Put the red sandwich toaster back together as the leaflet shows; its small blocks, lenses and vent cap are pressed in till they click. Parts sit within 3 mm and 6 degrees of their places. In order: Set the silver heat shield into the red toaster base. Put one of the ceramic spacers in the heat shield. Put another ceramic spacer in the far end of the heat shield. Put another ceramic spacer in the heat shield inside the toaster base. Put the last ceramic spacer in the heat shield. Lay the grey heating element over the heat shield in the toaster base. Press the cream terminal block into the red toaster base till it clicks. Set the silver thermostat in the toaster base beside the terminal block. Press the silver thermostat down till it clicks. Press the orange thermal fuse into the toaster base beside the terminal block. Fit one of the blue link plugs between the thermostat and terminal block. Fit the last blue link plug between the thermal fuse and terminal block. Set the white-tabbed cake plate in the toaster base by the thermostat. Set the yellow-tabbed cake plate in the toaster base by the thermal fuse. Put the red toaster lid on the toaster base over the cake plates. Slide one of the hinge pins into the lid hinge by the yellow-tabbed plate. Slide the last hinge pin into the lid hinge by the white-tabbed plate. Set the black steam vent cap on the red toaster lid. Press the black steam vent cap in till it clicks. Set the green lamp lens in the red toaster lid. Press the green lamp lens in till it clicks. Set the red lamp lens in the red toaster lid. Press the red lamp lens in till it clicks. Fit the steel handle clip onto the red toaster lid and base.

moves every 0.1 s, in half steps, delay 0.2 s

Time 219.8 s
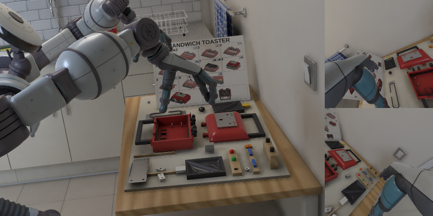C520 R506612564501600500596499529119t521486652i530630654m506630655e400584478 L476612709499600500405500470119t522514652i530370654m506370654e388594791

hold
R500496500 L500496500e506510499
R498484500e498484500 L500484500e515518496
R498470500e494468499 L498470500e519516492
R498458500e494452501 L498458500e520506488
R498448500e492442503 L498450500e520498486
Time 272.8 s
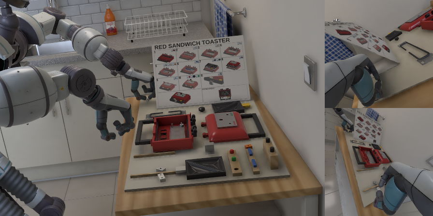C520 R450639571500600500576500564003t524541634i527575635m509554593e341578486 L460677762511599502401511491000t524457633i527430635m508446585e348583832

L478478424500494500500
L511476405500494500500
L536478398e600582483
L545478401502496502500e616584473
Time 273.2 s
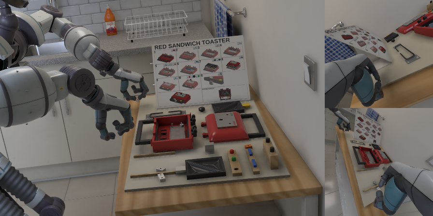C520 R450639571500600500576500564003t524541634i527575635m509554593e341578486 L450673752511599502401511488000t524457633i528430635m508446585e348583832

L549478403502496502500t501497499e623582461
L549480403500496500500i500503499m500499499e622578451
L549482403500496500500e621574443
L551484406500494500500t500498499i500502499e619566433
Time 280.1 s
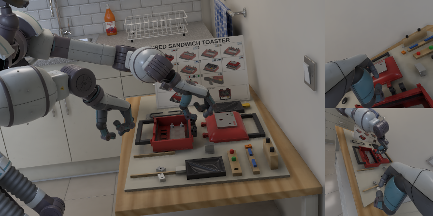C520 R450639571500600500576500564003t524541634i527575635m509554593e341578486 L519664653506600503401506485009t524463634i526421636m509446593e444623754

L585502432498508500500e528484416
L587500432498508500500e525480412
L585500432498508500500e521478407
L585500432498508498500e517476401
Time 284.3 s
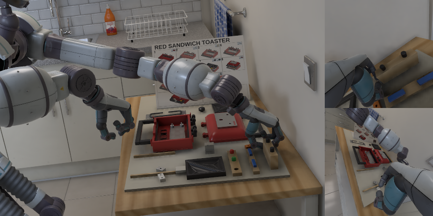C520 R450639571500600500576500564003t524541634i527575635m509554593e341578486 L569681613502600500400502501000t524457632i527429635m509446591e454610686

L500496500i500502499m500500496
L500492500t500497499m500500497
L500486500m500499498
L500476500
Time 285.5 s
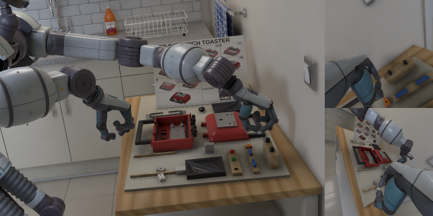C520 R450639571500600500576500564003t524541634i527575635m509554593e341578486 L563665614503600500400503506000t524457633i527429635m509445584e458604703

L403498531496536496500e485516623
L399502533496536496500e479516615
L399504533496538498500e474514608
L399500533496538498500e470508600
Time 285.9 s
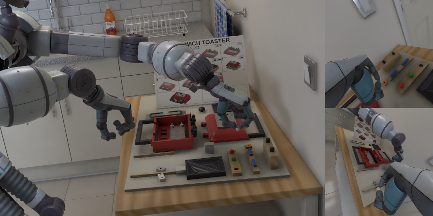C520 R450639571500600500576500564003t524541634i527575635m509554593e341578486 L545663620508600497405508530000t524456633i527429635m509445584e456607730

L397504532498536498500e469506594
L399504535498536498500e467504588
L399502533496536498500e464500586
L407504531496536498500e464498578
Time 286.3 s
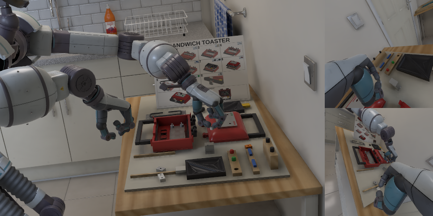C520 R450639571500600500576500564003t524541634i527575635m509554593e341578486 L523663627511599493417513554000t524456633i527429635m509445584e450609752

L418510526496534498500e469498564
L440522520498524500500
L465530511500512502500
L484530505500504502500
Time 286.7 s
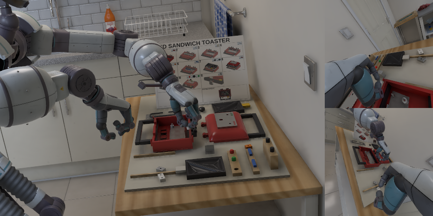C520 R450639571500600500576500564003t524541634i527575635m509554593e341578486 L504663633512599488434517573000t524456633i527429635m509445584e443609768

L494518500
L500504500
hold
hold
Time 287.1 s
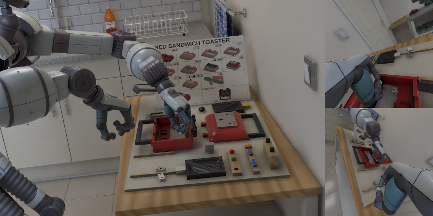C520 R450639571500600500576500564003t524541634i527575635m509554593e341578486 L499668635511598487438517576000t524456633i527429635m509445584e440611771

hold
L500510500
L500518500
L500522502
L500520502
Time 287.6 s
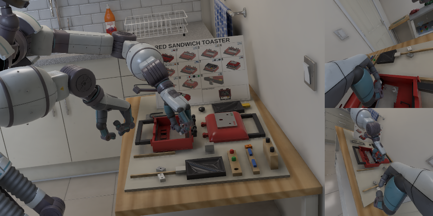C520 R450639571500600500576500564003t524541634i527575635m509554593e341578486 L499669635511599487438517576000t524456633i527429635m509445584e440612771

hold
L500504500
hold
hold
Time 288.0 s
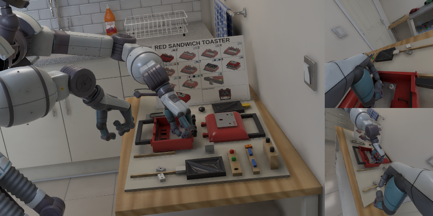C520 R450639571500600500576500564003t524541634i527575635m509554593e341578486 L499673635511599487438517576000t524456633i527429635m509445584e439614771

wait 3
L498498500
hold
L500498500
hold
hold
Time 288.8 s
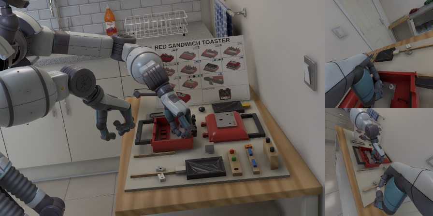C520 R450639571500600500576500564003t524541634i527575635m509554593e341578486 L498673635511599487438517576000t524456633i527429635m509445584e439614771

hold
Lt501497499m500500499
L500502500
L500504500
L500504500
L500504500
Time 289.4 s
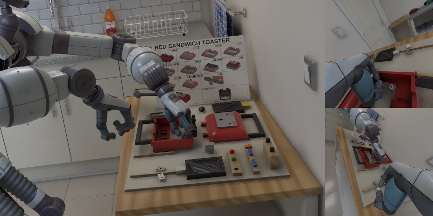C520 R450639571500600500576500564003t524541634i527575635m509554593e341578486 L499673635511599487438517576000t524456633i527429635m509445583e439614771

L500504500
L500506500
L500508500
L500500500
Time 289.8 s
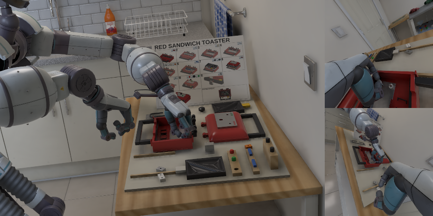C520 R450639571500600500576500564003t524541634i527575635m509554593e341578486 L499674635511599487438517576000t524456633i527429635m509445583e439615771

hold
hold
hold
hold
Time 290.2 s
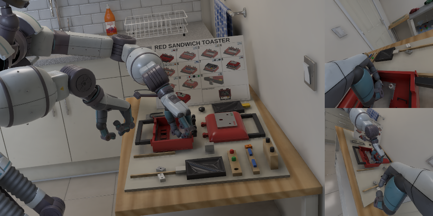C520 R450639571500600500576500564003t524541634i527575635m509554593e341578486 L499674635511598487438517576000t524456633i527429635m509446583e439615771

hold
hold
L500504500
L500506500
L500500500
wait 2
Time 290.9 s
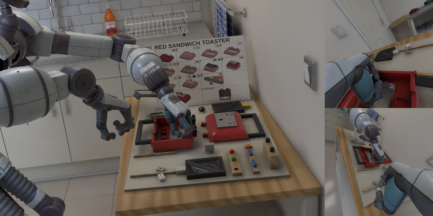C520 R450639571500600500576500564003t524541634i527575635m509554593e341578486 L499674635511598487438518576000t524457633i527429635m509446583e439615771

hold
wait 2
L500496500502500502500
L500494500
hold
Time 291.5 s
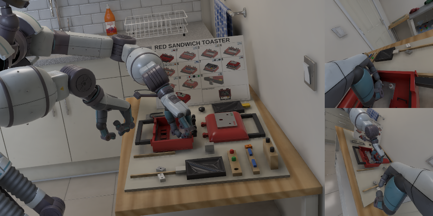C520 R450639571500600500576500564003t524541634i527575635m509554593e341578486 L499674635511598487438517576000t524456633i527429635m509446583e439615771

hold
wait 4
L500502500
L500502500498498498500
L500504500
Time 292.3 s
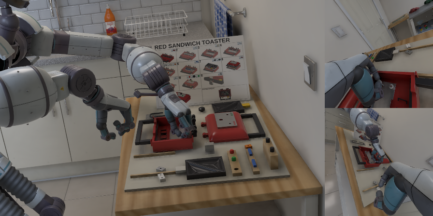C520 R450639571500600500576500564003t524541634i527575635m509554593e341578486 L498673635510599488437516576000t524456633i527429635m509446583e440614771

L500506500
L500508500
hold
L500500500
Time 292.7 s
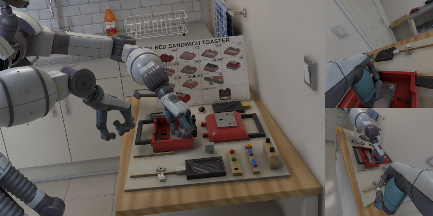C520 R450639571500600500576500564003t524541634i527575635m509554593e341578486 L499674635511598487437517576000t524456633i527429635m509446583e439615771

hold
hold
hold
hold
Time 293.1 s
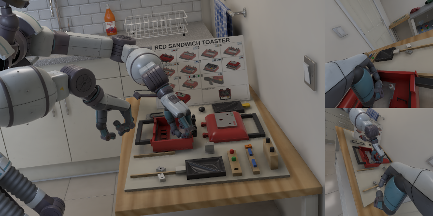C520 R450639571500600500576500564003t524541634i527575635m509554593e341578486 L499674635511598487437518576000t524456633i527429635m509446583e439616771

hold
hold
L500506500
L500508500
L500500500
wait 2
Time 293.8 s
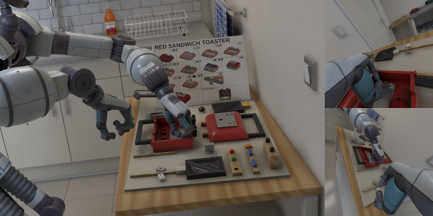C520 R450639571500600500576500564003t524541634i527575635m509554593e341578486 L498674635512598486437518576000t524457633i527429635m509446583e439616771

hold
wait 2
L500496500
L500494500502502500500
hold
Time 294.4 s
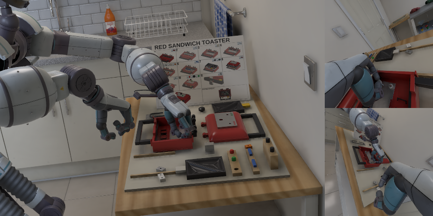C520 R450639571500600500576500564003t524541634i527575635m509554593e341578486 L498674635511598487437517576000t524457633i527429635m509446583e439616771

L500498500
hold
hold
hold
hold
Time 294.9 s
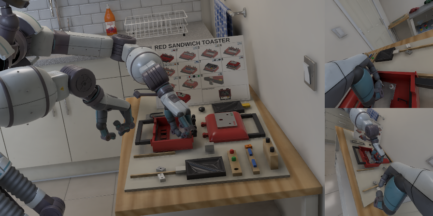C520 R450639571500600500576500564003t524541634i527575635m509554593e341578486 L498673635511599487438517576000t524456633i527429635m509446583e439615771

L502502500
L502504500498500502500
L500506500
L500506500
L498506500
L500508500
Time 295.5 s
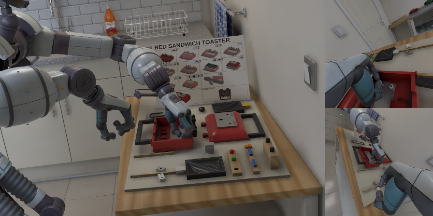C520 R450639571500600500576500564003t524541634i527575635m509554593e341578486 L499674635510599487438517576000t524456633i527429635m509446583e439615771

L502498500
L502498500
hold
hold
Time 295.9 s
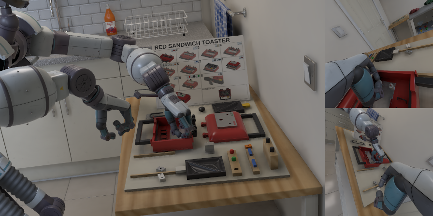C520 R450639571500600500576500564003t524541634i527575635m509554593e341578486 L499674635511598486438517576000t524456633i527429635m509446583e439616771

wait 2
L498498500
L498496498502500498500
L498496498
hold
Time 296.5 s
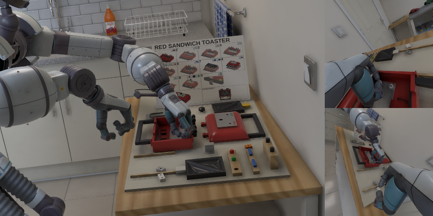C520 R450639571500600500576500564003t524541634i527575635m509554593e341578486 L498674635511599487438517576000t524456633i527429635m509446583e439615771

hold
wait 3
L502500502
hold
L502502502498498502500
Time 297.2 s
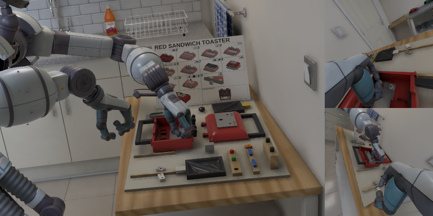C520 R450639571500600500576500564003t524541634i527575635m509554593e341578486 L498673635511599487438517576000t524456633i527429635m509446583e439615771

L500502500
L500504500500500500500
L500504498
L500508500
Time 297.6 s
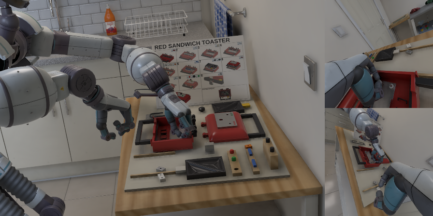C520 R450639571500600500576500564003t524541634i527575635m509554593e341578486 L499673635511599487437517576000t524456633i527429635m509446583e439616771

hold
L500500500
hold
hold
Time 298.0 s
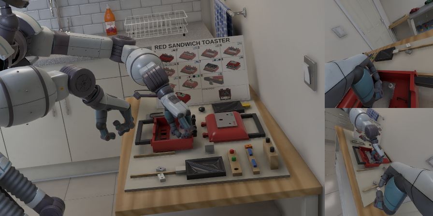C520 R450639571500600500576500564003t524541634i527575635m509554593e341578486 L498674635511598487437517576000t524456633i527429635m509446583e439616771

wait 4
L500502500
L500506500
hold
L500500500
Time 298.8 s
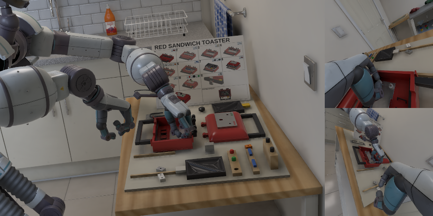C520 R450639571500600500576500564003t524541634i527575635m509554593e341578486 L498674635511599487437517576000t524457633i527429635m509446583e439616771

hold
hold
hold
hold
hold
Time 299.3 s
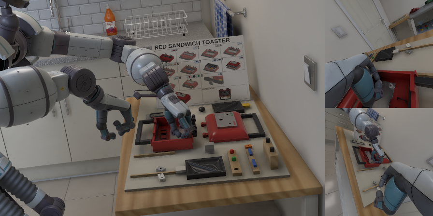C520 R450639571500600500576500564003t524541634i527575635m509554593e341578486 L498674635511599487437517576000t524456633i527429635m509446583e439616771

hold
L500502500496500496500
L500502502491500491500
L500504502490500493500
Li500502500
Lm500500501
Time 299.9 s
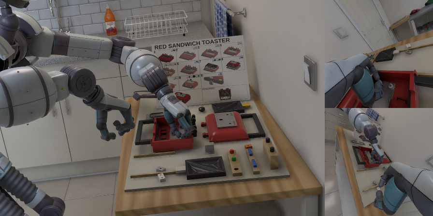C520 R450639571500600500576500564003t524541634i527575635m509554593e341578486 L499674635514598484438521575000t524456633i527429635m509446583e437618772

L500502500
L500504500
hold
Lt501497499
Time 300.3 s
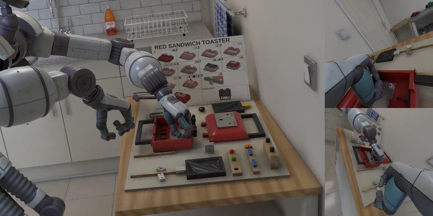C520 R450639571500600500576500564003t524541634i527575635m509554593e341578486 L499674635515597482438524575000t525456633i527429636m509446583e436619773

Li501503499
Li500502499
Lt500499500i500501500
Lt499500500i500499500
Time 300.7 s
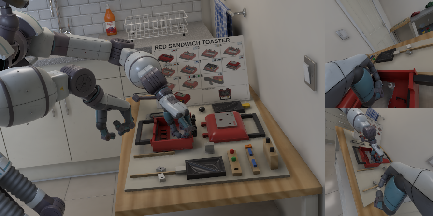C520 R450639571500600500576500564003t524541634i527575635m509554593e341578486 L498675635515597482438524575000t525456633i527429636m509446584e436620773

Lt500501500i500499500
Lt500502500i500498500
hold
Lt500503500i499496500
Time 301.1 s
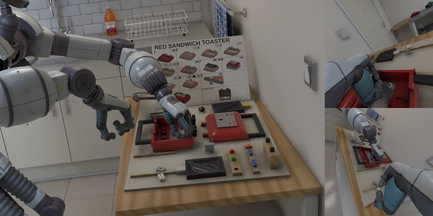C520 R450639571500600500576500564003t524541634i527575635m509554593e341578486 L499675635515597482438524575000t524456633i527429636m509446584e436620773

Lt500501500i499495501
Li499495501
Li499495501
Li499495501
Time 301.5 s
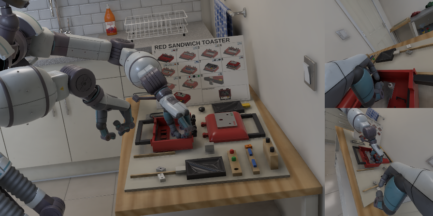C520 R450639571500600500576500564003t524541634i527575635m509554593e341578486 L498675635515597482438524575002t524459633i527428635m509445584e436620773

L504502498500500500500
hold
L502502500
hold
L502500500t500501500i499496502
L502482506t500504500i499491501m500500503
L497460520502502500500t500508500i498487500m500500506
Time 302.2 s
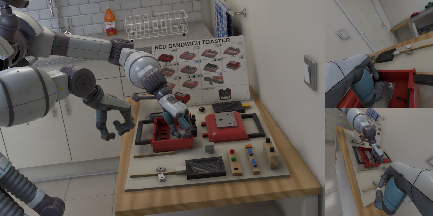C520 R450639571500600500576500564003t524541634i527575635m509554593e341578486 L498674635516597481439524575003t524459633i526425635m509445584e436620773

L486460549504510498500t500510500m500500507
L478476581508520497500t499511500i499493499m500500505e473438568
L474490600510524495500t500508500i500498499m500500503e460436579
L474496606512524495500t500504500m500500502e452438581
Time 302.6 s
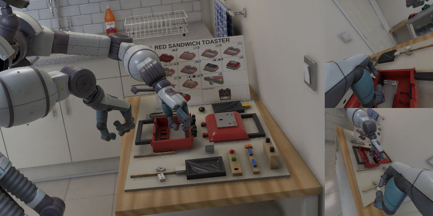C520 R450639571500600500576500564003t524541634i527575635m509554593e341578486 L497668643516597483443523579018t524467633i525412636m509446590e434615778

L472502608512524497500e448442574
L472500608512526497500e442446572
L472500608512526497500e439452568
L472500608512524495500e435460563
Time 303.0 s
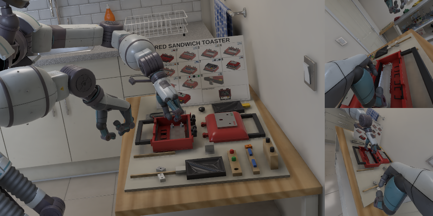C520 R450639571500600500576500564003t524541634i527575635m509554593e341578486 L491667666518598488459518589024t524473633i525411635m509446593e424602795

L472500608512524497500
L472500608512524497500
L472502608512524497500
L472504608512526497500
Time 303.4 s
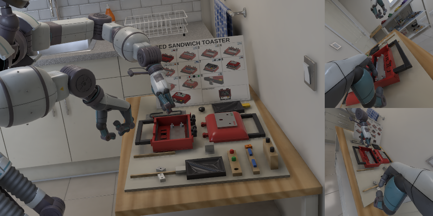C520 R450639571500600500576500564003t524541634i527575635m509554593e341578486 L485667689520598493476512596024t524473633i525411635m509446593e410594809

L474516600512524497500e439490536
L477532589510522497500e450494526
L486544559506514498500e471504514
L494546530
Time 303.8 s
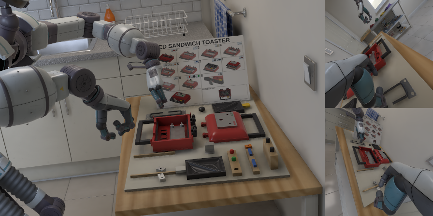C520 R450639571500600500576500564003t524541634i527575635m509554593e341578486 L479669711523597497494504600024t524473633i525411635m509446593e395592818

L497532510
L500510502502500500500
L500500500
hold
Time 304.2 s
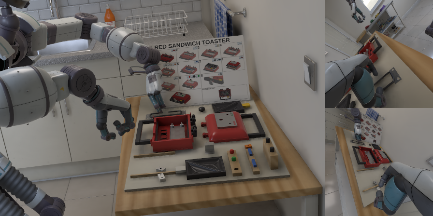C520 R450639571500600500576500564003t524541634i527575635m509554593e341578486 L477677717524597498499503600024t524473633i525411635m509446593e391593820

hold
hold
L502510500
L502520500
L502524500
